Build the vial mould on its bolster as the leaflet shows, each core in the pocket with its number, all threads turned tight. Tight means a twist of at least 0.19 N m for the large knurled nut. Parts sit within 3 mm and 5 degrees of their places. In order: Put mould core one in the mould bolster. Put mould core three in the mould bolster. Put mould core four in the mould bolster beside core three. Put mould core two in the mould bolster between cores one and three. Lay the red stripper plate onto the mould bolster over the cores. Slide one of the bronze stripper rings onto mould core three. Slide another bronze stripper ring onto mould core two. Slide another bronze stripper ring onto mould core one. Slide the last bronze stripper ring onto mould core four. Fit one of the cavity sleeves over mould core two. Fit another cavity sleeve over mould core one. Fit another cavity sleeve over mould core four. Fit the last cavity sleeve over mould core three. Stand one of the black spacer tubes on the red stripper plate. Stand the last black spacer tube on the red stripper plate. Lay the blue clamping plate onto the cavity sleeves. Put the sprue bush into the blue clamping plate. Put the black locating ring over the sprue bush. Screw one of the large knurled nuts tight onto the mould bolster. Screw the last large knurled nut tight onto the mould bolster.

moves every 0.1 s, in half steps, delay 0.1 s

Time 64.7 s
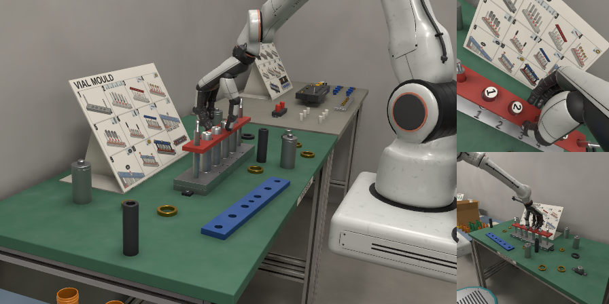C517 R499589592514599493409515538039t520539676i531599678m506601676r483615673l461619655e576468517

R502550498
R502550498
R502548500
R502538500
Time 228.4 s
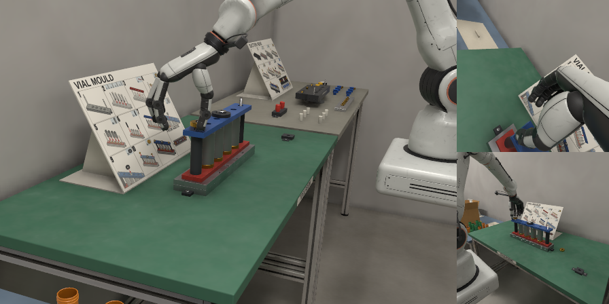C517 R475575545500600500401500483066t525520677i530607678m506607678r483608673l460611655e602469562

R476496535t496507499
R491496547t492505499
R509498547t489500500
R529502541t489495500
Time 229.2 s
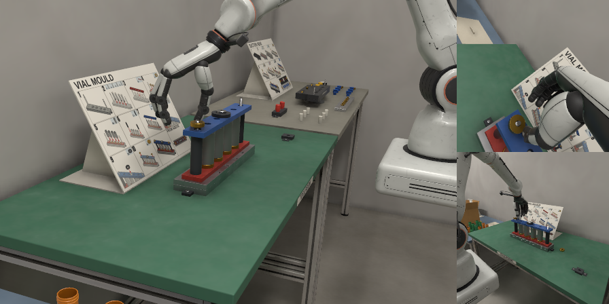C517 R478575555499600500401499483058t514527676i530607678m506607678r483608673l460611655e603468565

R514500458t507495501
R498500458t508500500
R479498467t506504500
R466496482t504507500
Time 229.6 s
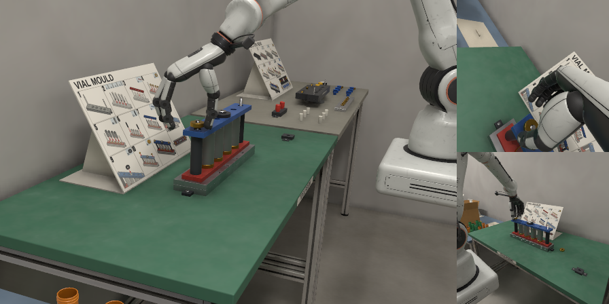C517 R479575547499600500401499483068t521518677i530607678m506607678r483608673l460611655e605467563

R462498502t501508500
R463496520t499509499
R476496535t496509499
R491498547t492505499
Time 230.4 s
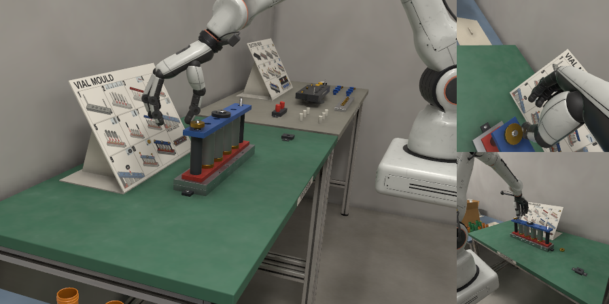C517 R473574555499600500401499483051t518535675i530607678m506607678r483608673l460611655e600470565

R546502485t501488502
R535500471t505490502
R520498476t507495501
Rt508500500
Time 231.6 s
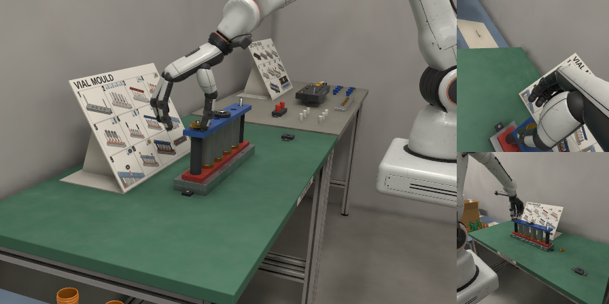C517 R477575545500600500401500483064t524522677i530607678m506607678r483608673l460611655e604468562

R463496520t497508499
R475496536
R491496545t493502500
R509496545t492497501
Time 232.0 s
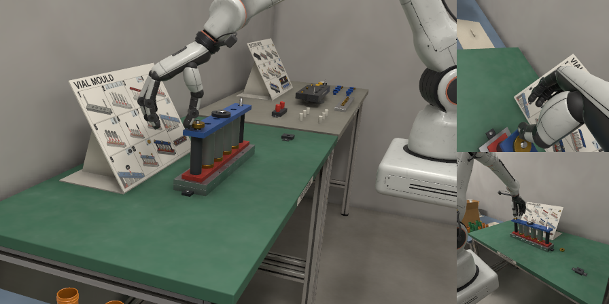C517 R470575549500600500401500483053t525533676i530607678m506607678r483608673l460611655e598471563

R528500537t493494501
R541502520t495490501
R546500505t499488501
R544500485t502488501
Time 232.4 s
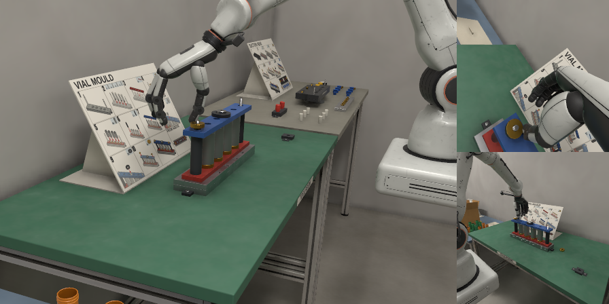C517 R475575556499600500401499483053t515532676i530607678m506607678r483608673l460611655e602469565

R533500471t505491501
R518500476t507495501
R508500490t508500501
Rt505503500
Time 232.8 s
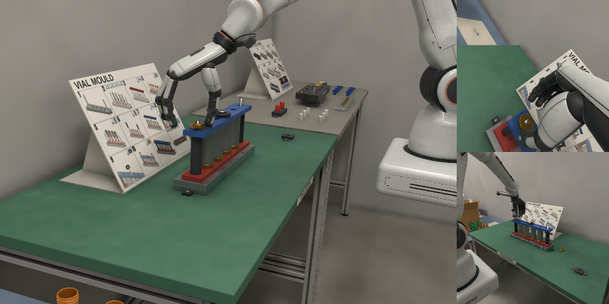C517 R481575551499600500401499483066t520520677i530607678m506607678r483608673l460611655e606467564

Rt503504500
Rt500501500i500498500m500497500r500497500l501497500
R513498504t499501500i500492500m500491500r500491500l501491500
R524498505i500489500m500488500r500488500l500488500
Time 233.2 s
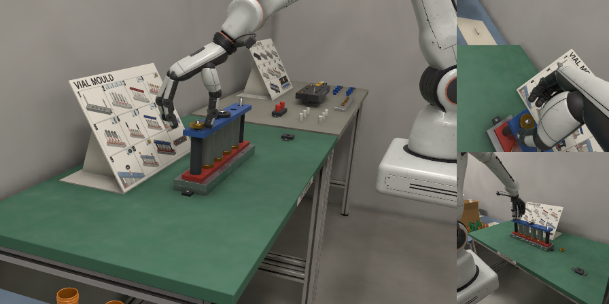C517 R481575551499600500401499483063t523521677i530605678m506605678r483606673l461609655e607467564

R526498507t499501500i500489500m500488500r500487500l500488500
R522500506i500489500m500488500r500487500l500488500
Ri500489500m500489500r500489500l500489500
R506498501i500495500m500494500l500495500
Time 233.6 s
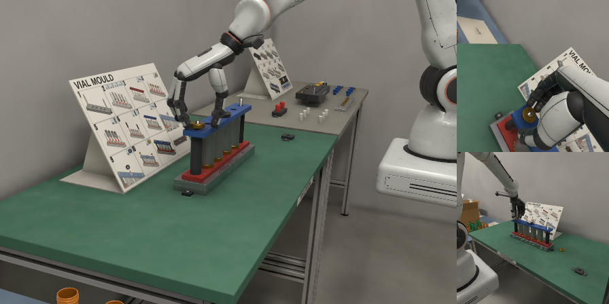C517 R485575552499600500401499483047t522522677i530591678m506589678r483589673l461592655e610465564

Rt500507499i499498499m500499499l500497500
Rt501519497i499492497m500497498l500498500
Rt502532493i499485495m501493496
Rt503535490i499479493m501490496r500499500
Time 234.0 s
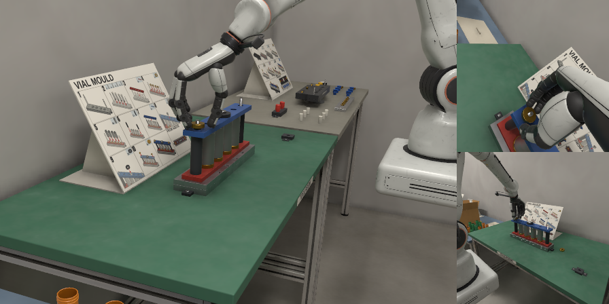C517 R485575552499600500401499483030t522536675i530590678m505586678r483584673l461587655e610465564

Rm501491496
R504498501500502500500t502529491i498475492m501486496r500496500l500496500
R504498501500514500500t502529491i498474492m501485495r500494500l500495500
R504500501500526500500
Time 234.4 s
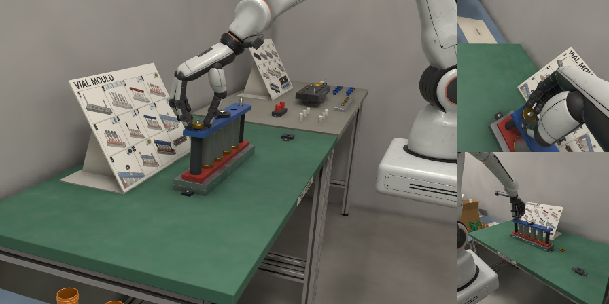C517 R485575552499600500401499485024t522541675i530589678m506585678r483581673l461584655e610465564

R506500501500530498500
R506500501500532498500
R506502501502534500500
R506502501502536500500
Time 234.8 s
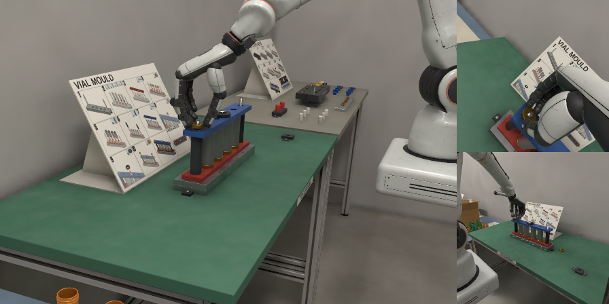C517 R485575552499600499400500508024t522541675i530588679m506585679r483578673l461581655e611465563

R506502501502538500500
R506502501500538500500
R506500501502538500500
R506500501502538500500
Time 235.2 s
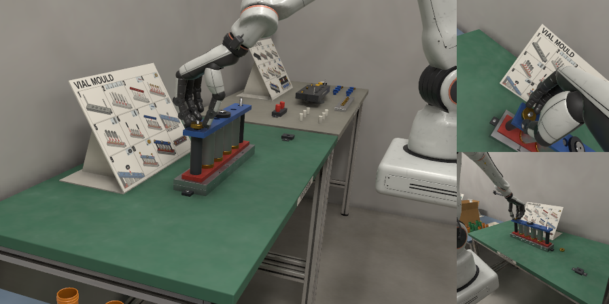C517 R485575552499600499406499535024t522541675i530588679m506585679r483578673l461581655e611465560

R506500501502538500500
R506500501502538500500t505530490
R506500501502538498500
R506500501500538498500
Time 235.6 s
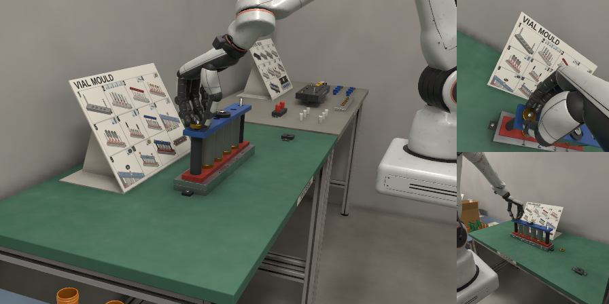C517 R485575552499600500420499560024t519541675i530588679m506585679r483578673l461581655e608467557

R506500501500538500500t508530490
R506500501502538500500
R506500499502538500500
R504500499500538498500t511530490
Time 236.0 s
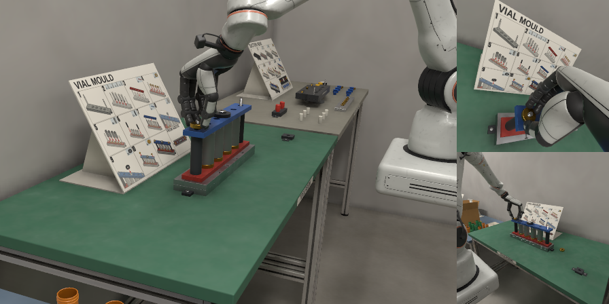C517 R485575553498600500439499579023t517542675i530587679m506585679r483578673l461581655e603469554

R504502499500540498500
R504502499500540498500t513530490
R505502497500534500500
R504502497500524500500t514530490
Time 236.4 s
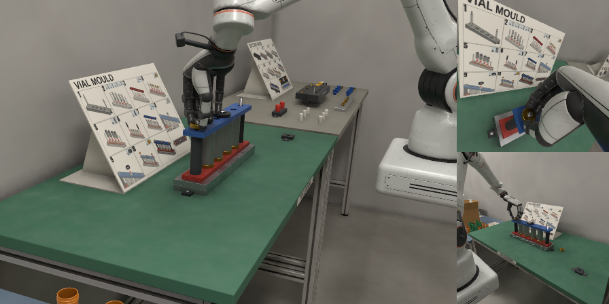C517 R485575553499600500463500593023t516542674i530587679m506585679r483578673l461581655e597473551

R504502497500518500500
R504502497500514498500t517530490m500485493
R502498502500496500500
hold
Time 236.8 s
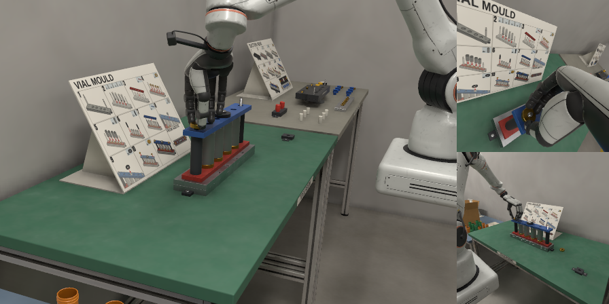C517 R485575553499600499471500596023t515542674i530586679m506585679r483578673l461581655e594475550

Rt518530490
hold
Rt501526491i499480493m501486496r500496500l500495500
R500498502500500500500
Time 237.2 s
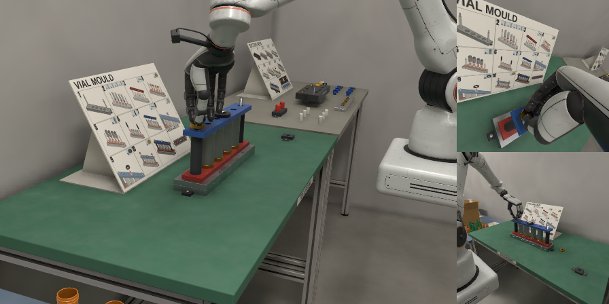C517 R485573553498600500467500595011t524548673i529580677m506581677r483577673l461581655e595474551

hold
R502500500
hold
R502498502500500500500
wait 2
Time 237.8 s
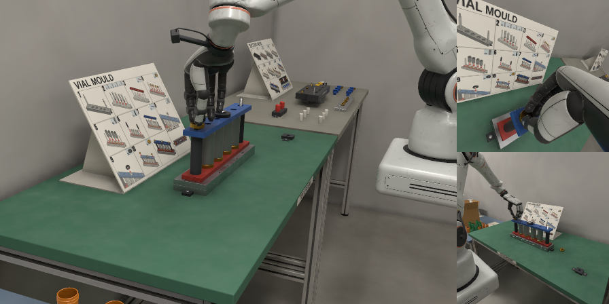C517 R485573554498600500467499594010t524547675i529577677m506579678r483574673l461576655e595474551

hold
Ri499483493
R504504497t500517495i500494497m500498497r499508501l499508501
R503510495498502500500t498495501i500513501m500513500r499519501l498523502
R503512495t498478503i500529501m500521501r500525500l500527501
Rt498472503i500528501m500528501r501526499
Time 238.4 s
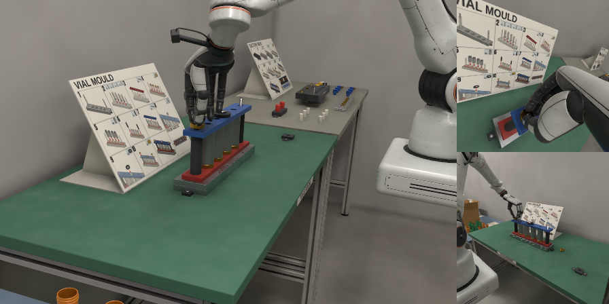C517 R485573553498600500468500595015t523549674i529584677m506586678r482588674l459593657e595474551

R504510499t499469503i500519500m500517500r501516499l502511498
Rt499478501i500505500r500508499l501508498
Rt500498499
Rt500505500
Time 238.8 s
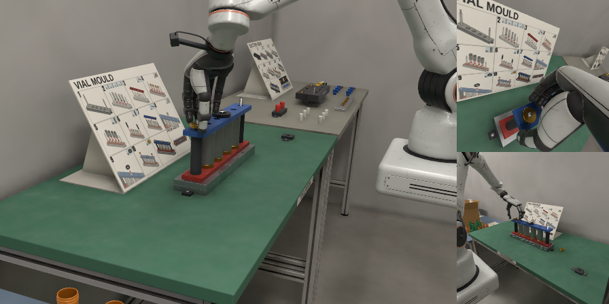C517 R485575553499600499468500595070t521518677i529609678m505608678r482609672l461610655e595475550

Rt500506500
Rt500504500
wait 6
R502496502
R503494504
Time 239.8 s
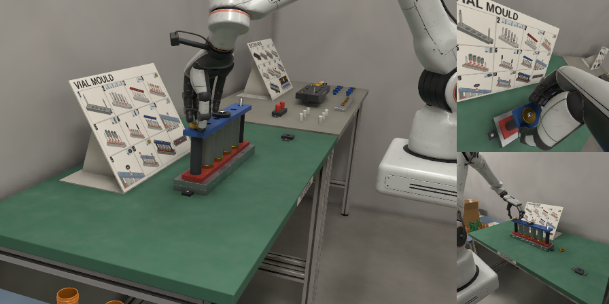C517 R485575553498600499468500595063t521525677i529608678m505608678r482609672l461612655e595475551

R507478515500496500500
R513466532500492500500
R521468563500482500500
R528478590500474500500
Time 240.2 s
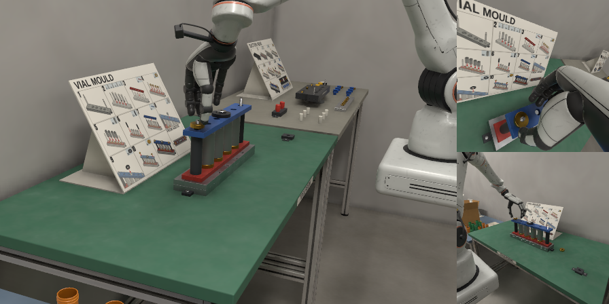C517 R486570558499600500464500593063t521525677i529608678m506608678r482609672l461612655e598472552

R533486605500470500500
R534490607500470500500
R534492607500470502500
R533492605502470502500
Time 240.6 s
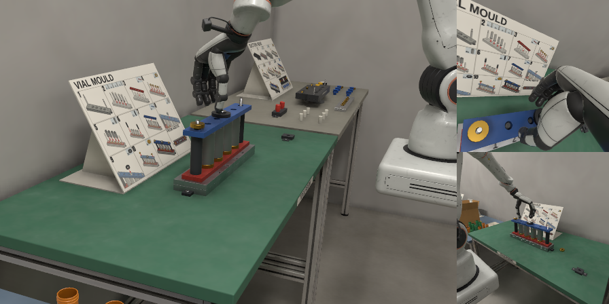C517 R493568580499600499443501582063t521525677i529608678m506608678r482609672l461612655e610465562

R534492609502470502500
R532492608502470502500
R531492604502470502500
R530492598500472500500
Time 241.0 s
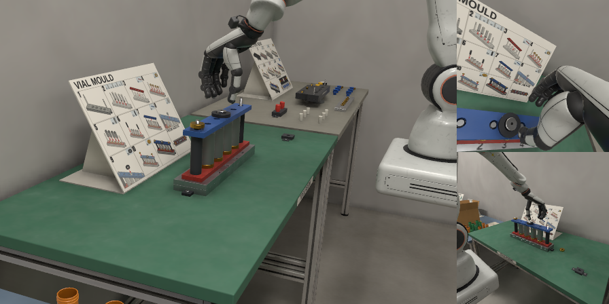C517 R499567603499600500425500566063t521525677i529608678m506608678r482609672l461612655e621462568

R528494588500476500500
R527494582502478502500
R526494578502480502500
R524498577502480502500
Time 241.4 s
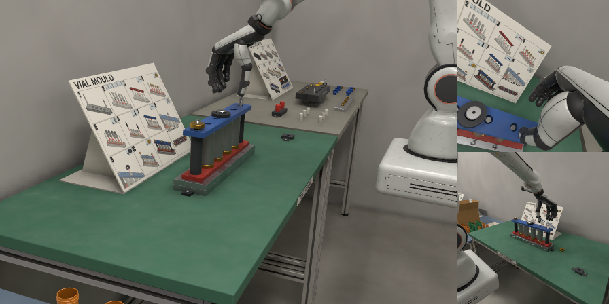C517 R505566622499600500414500551063t521525677i529608678m506608678r482609672l461612655e624461572

R524504577502478502500
R523514575500478500500
R522544569500480500500
R518574562500482500500
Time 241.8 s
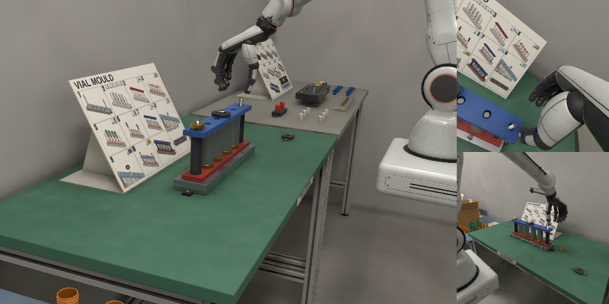C517 R509568638499600500407500536063t521525677i529608678m506608678r482609672l461612655e622463578

R519596555502486500500
R518602547502488502500
R516602540502488502500
R513596536500490502500
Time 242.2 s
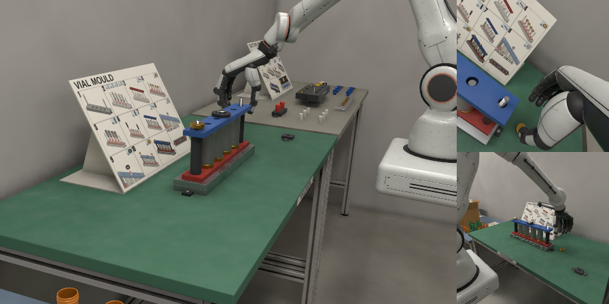C517 R513589650500600500403500525063t521525677i529608678m506608678r482609672l461612655e614468589

R512590530500490502500
R509572523502492502500
R507552513
R505536505
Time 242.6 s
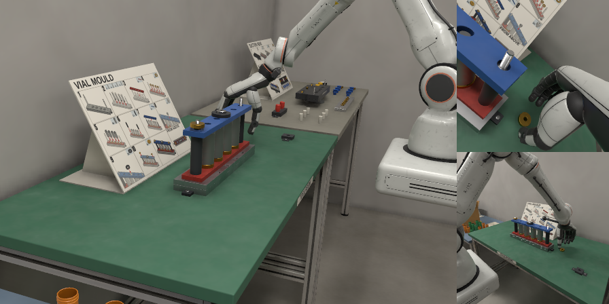C517 R515607656499600500402499519063t521525677i529608678m506608678r482609672l461612655e606475600

R502516500
hold
hold
hold
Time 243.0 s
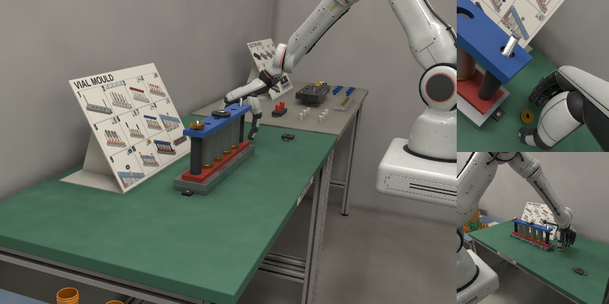C517 R515610657499600501402499519063t521525677i529608678m506608678r482609672l461612655e604477602

hold
hold
R502498498
R499498496
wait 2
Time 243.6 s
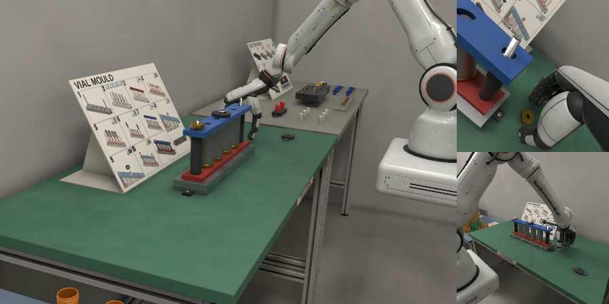C517 R514610656499600501402499519063t521525677i529608678m506608678r482609672l461612655e604477602

R502500500i500499500m500499500l500498500
R502510502t500506500i500493500m500493500r500494500l500492500
R503522504t500511500i500488500m500488500r500489500l500487500
R503524504t500511500i500487500m500487500r500488500l500487500
